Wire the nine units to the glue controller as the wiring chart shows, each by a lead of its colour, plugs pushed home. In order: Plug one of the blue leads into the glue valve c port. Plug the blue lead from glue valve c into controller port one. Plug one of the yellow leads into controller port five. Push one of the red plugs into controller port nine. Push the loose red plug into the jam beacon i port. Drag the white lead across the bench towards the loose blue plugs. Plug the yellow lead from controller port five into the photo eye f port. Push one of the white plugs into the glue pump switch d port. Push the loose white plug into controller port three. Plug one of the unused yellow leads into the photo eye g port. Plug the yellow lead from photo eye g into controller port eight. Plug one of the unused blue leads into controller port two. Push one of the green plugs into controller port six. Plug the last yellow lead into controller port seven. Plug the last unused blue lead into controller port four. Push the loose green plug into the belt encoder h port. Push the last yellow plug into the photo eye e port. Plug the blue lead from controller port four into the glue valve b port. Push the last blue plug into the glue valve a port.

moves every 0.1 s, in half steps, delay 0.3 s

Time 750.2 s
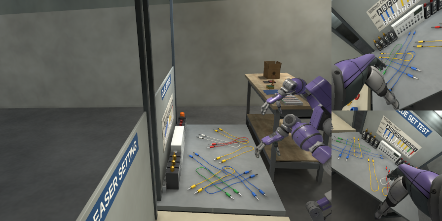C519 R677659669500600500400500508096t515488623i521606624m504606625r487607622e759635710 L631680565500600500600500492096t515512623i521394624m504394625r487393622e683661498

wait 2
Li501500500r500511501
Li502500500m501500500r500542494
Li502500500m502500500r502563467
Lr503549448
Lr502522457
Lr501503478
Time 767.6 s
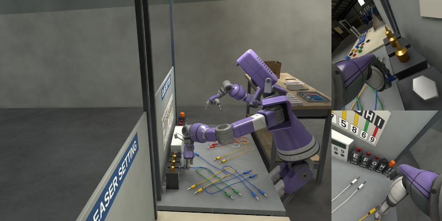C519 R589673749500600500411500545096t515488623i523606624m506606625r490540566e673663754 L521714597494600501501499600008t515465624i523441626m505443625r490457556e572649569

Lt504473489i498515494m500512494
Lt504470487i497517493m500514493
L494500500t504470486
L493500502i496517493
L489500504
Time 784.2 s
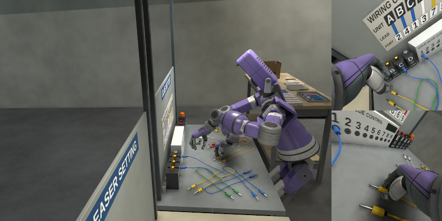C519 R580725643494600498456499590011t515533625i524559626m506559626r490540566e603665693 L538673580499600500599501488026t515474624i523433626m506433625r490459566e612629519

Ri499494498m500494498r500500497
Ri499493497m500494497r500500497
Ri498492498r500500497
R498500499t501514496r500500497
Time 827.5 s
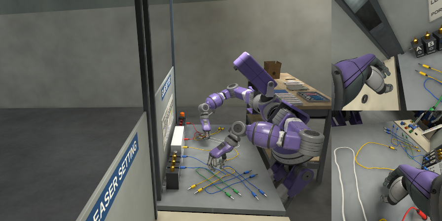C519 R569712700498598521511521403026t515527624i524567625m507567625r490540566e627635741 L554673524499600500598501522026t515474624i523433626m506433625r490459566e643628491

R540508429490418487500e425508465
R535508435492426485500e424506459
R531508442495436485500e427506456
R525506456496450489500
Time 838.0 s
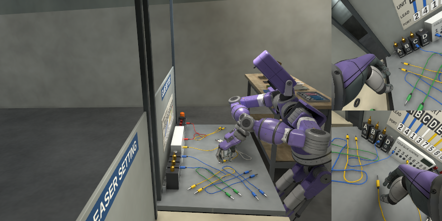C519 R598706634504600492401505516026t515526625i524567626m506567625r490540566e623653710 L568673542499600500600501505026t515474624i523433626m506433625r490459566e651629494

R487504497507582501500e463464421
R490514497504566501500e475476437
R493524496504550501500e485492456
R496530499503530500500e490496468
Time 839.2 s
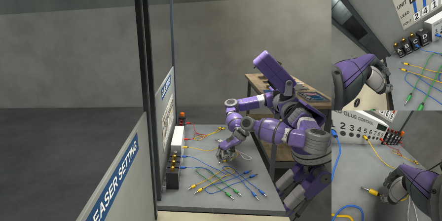C519 R591715633495600498468501595026t515526625i524567626m506567625r490540566e609648680 L568673542499600500600501505026t515474624i523433626m506433625r490459566e651629494

R482538490
R488536492t500504500i500497500m500497500
R495526496t500506500i500494500m500495500
R498516499i500494500m500495500
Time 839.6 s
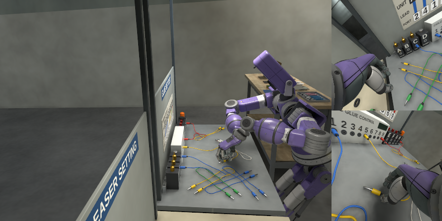C519 R589719632495600499469500595026t515526625i524567626m506567625r490540566e609650678 L569673542499600500600501505026t515474624i523433626m506433625r490459566e651629494

R500508500t500505500i500494500m500495500
R500504500t500505500i500494500m500495500
Rt500505500i500494500m500495500
Rt500499500i500499500m500495500
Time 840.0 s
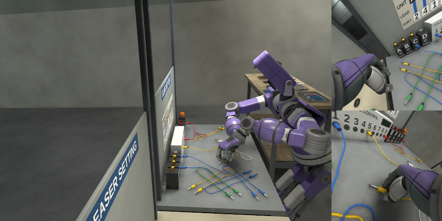C519 R588725631495600499469500595016t515531625i524562626m506563625r490540566e610653676 L568673542499600500600501505026t515474624i523433626m506433625r490459566e651629494

R500504500500502500500t500503499i499496499m500499500
Rt501509498i499494498m500498499r500500499
Rt501516495i499492497m500496498r500500497
Rt502518494i498491497m500494497
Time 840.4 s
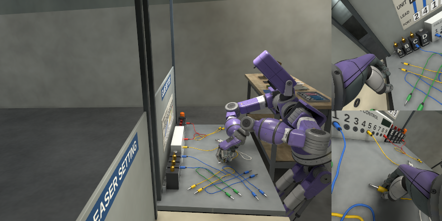C519 R588725631495600499469500595011t515533625i524559627m506558626r490540566e610653676 L569673542499600500600501505026t515474624i523433626m506433625r490459566e651629494

Rr500500497
Rr500500497
R500500500
R500492500m499494497r500501497
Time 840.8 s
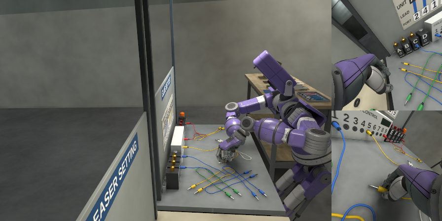C519 R588725631495600499469500595008t515534625i525558626m507558625r490540563e610653676 L569673542499600500600501505026t515474624i523433626m506433625r490459566e651629494

R500476500e496482505
R500452503e494468510
R499432504t502515495i498490496r500501497e493460515
R494430519500504500500e495452525
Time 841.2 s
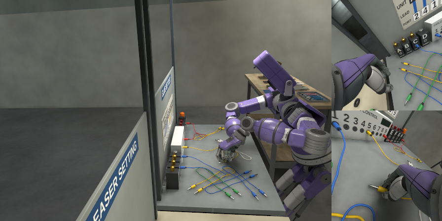C519 R588724631495600499469500595008t515535624i524558626m507558625r490541560e609653676 L568673542499600500600501505026t515474624i523433626m506433625r490459566e651629494

R490442539500508500500e499444536
R483462569500514500500e505438552
R478484594500520497500e514448564
R473494611500524497500e523468578
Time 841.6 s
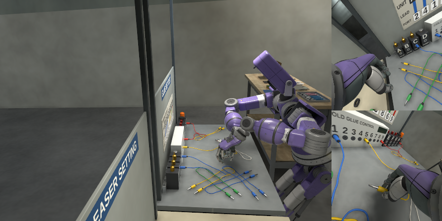C519 R587712633494600498470500595008t515535624i524558626m506558625r490542557e608645679 L568673542499600500600501505026t515474624i523433626m506433625r490459566e651629494

R470498622500526500500e532484583
R467498627502528501500e537490579
R469500626500528500500e538492569
R471502626500526500500e539494565
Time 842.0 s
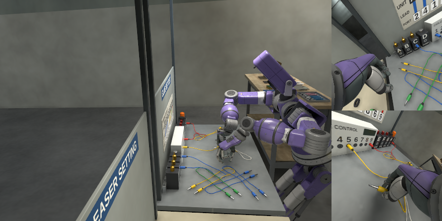C519 R583707651495600499484500599008t515535624i524558626m506558625r490542556e611634693 L568673542499600500600501505026t515474624i523433626m506433625r490459566e651629494

R470500627500526500500e537496555
R469498626500528500500e533498544
R468498623502526501500e527500533
R473500611502524501500e519502524
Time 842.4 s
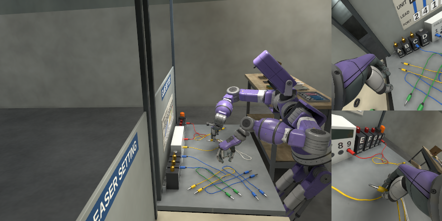C519 R576707679495600500504501600008t515535624i524558626m506558625r490542556e619633709 L568673542499600500600501505026t515474624i523433626m506433625r490459566e651628494

R478500594502520501500e511504515
R484500565500514500500e509502508
R489500538500508500500
R494500519
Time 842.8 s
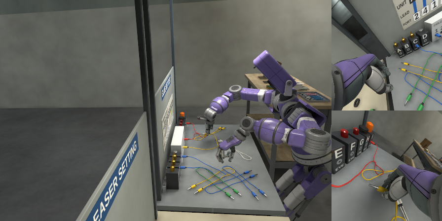C519 R569706706495600500524501597008t515535624i524558626m506558625r490542556e625632717 L568673542499600500600501505026t515474624i523433626m506433625r490459566e651629494

hold
R500498500502500501500
hold
B501499500
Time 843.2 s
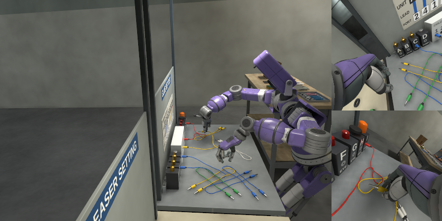C519 R567706716495600501531501595008t515535624i524558626m506558625r490542556e626633718 L568673542499600500600501505026t515474624i523433626m506433625r490459566e651628494

B507495500
B517487500
B527479500
B534474501
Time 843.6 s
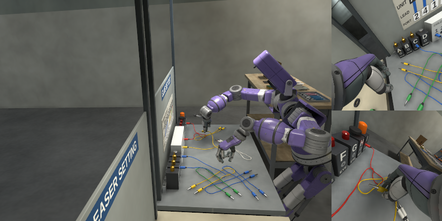C519 R567706716495600501531500595008t515535624i524558626m506558625r490542556e626633718 L568673542499600500600501505026t515474624i523433626m506433625r490459566e651628494

B534474501
B528478500
B518486500
B507495500
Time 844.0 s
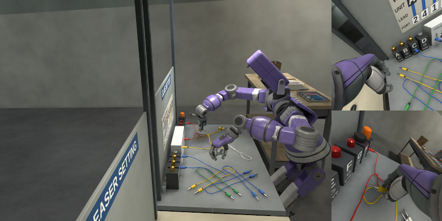C519 R557706725495600501531500595008t515535624i524558626m506558625r490542556e617633727 L559673551499600500600501505026t515474624i523433626m506433625r490459566e642628504

hold
hold
hold
hold
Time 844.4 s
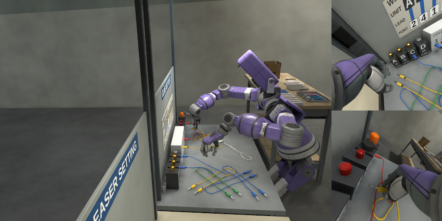C519 R549707733495600501531501595008t515535624i524558626m506558625r490542556e609633735 L551673560500600500600500505026t515474624i523433626m506433625r490459566e634628511

hold
hold
hold
R503504500
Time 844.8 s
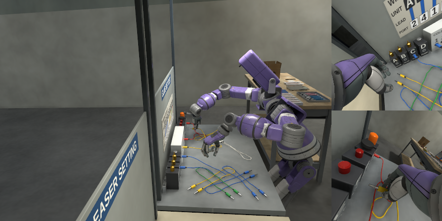C519 R550706732495600501531500595008t515535624i524558626m506558625r490542556e609633734 L552673559499600500600501505026t515474624i523433626m506433625r490459566e634628511

R503510500499502502500
R494520500
R482530500
R472530499501498498500
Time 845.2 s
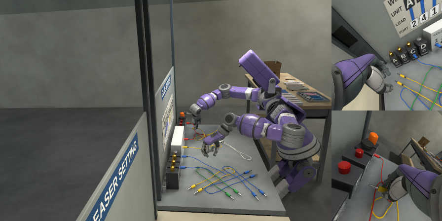C519 R550707732495600501531500595008t515535624i524558626m506558625r490542556e609633735 L552673559499600500600501505026t515474624i523433626m506433625r490459566e634628511

R470522501
R483512501
hold
hold
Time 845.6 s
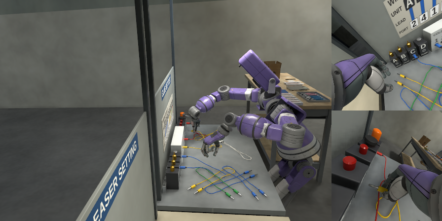C519 R546712733495600501532501595008t515535624i524558626m506558625r490542556e607637731 L552673559499600500600501505026t515474624i523433626m506433625r490459566e634628511

hold
hold
R494500500500498500500
R492500501500496500500
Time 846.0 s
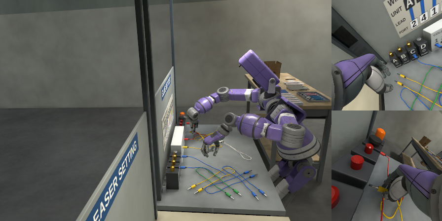C519 R544714733495600501531500595008t515535624i524558626m506558625r490542556e605638729 L552673559499600500600501505026t515474624i523433626m506433625r490459566e634628511

R490502499500496503500
R489502501
R489500501
R489500501
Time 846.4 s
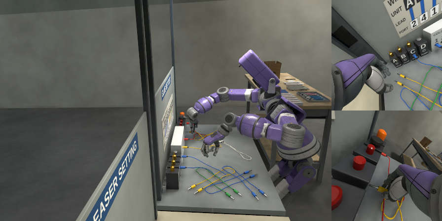C519 R543714733494600501530500596008t515535624i524558626m506558625r490542556e605638729 L552673559499600500600501505026t515474624i523433626m506433625r490459566e634628511

R490500499
R489500501
R489498501
R489498501
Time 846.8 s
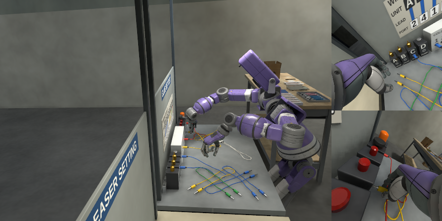C519 R541714733494600501529501596008t515535624i524558626m506558625r490542556e604639727 L552673559499600500600501505026t515474624i523433626m506433625r490459566e634628511

R487500500
R486500501
hold
hold
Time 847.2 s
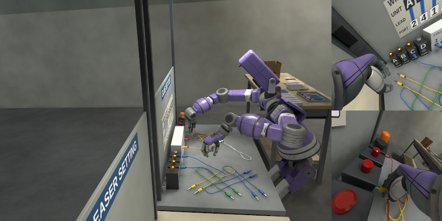C519 R539714733494600501529501596008t514535624i524558626m506558625r490542556e603639726 L552673559499600500600501505026t515474624i523433626m506433625r490459566e634628511

hold
Rt504523491i497486495m500490495r500501500
R496500499t505531486i497482493m499486493
hold
R494498500
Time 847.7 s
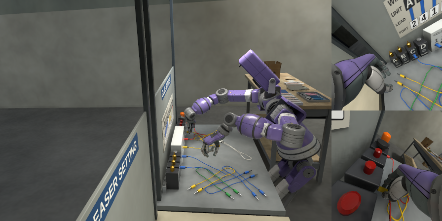C519 R538714734494600501529501596008t514535624i524558626m506558625r490542556e602640724 L552673559499600500600501505026t515474624i523433626m506433625r490459566e634628511

R493498499t505531486
R489498498
R486500498
R484500497
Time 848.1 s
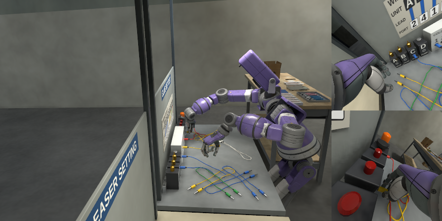C519 R538714734494600501529500596007t513536624i526557626m504557625r490543556e602640724 L552673559499600500600501505026t515474624i523433626m506433625r490459566e634628511

R480498496
R479498497
R476498498
R479500497
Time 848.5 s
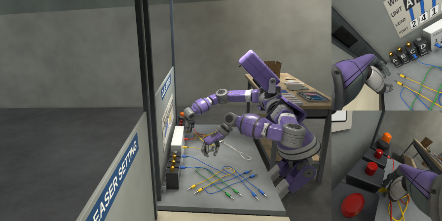C519 R537714734494600501530500595006t512536624i526557626m504558625r490543556e601640723 L552673559499600500600501505026t515474624i523433626m506433625r490459566e634628511

R481500497
R481498497
R481498497
hold
